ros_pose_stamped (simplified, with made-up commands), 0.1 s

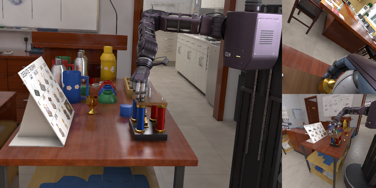R 488 -62 928, 0 -1 -100, 67 75 -1, 27, tips 11 19 104, 20 58 105, 4 59 105, -8 34 50, -18 34 45. Base. Camera 1051 1065 1245, -43 -87 -23, -90 43 5
pose: {position: {x: 0.4881, y: -0.0625, z: 0.9282}, orientation: {x: -0.357, y: -0.934, z: 0.004, w: 0.001}}
gripper: {position: 0.0269}
thumb: {thumb_x: 0.0114, thumb_y: 0.0189, thumb_z: 0.1044}
index: {index_x: 0.0196, index_y: 0.0584, index_z: 0.1048}
middle: {middle_x: 0.0045, middle_y: 0.0586, middle_z: 0.1046}
ring: {ring_x: -0.0081, ring_y: 0.0340, ring_z: 0.0501}
little: {little_x: -0.0182, little_y: 0.0337, little_z: 0.0449}
base: {forward: 0.0000, left: 0.0000, turn_left: 0.000}

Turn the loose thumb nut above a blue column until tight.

pose: {position: {x: 0.4892, y: -0.0623, z: 0.9296}, orientation: {x: -0.218, y: -0.976, z: 0.000, w: -0.001}}
gripper: {position: 0.0285}
thumb: {thumb_x: 0.0123, thumb_y: 0.0183, thumb_z: 0.1044}
index: {index_x: 0.0196, index_y: 0.0587, index_z: 0.1048}
middle: {middle_x: 0.0055, middle_y: 0.0600, middle_z: 0.1051}
ring: {ring_x: -0.0081, ring_y: 0.0331, ring_z: 0.0534}
little: {little_x: -0.0181, little_y: 0.0338, little_z: 0.0470}
base: {forward: 0.0000, left: -0.0001, turn_left: 0.000}
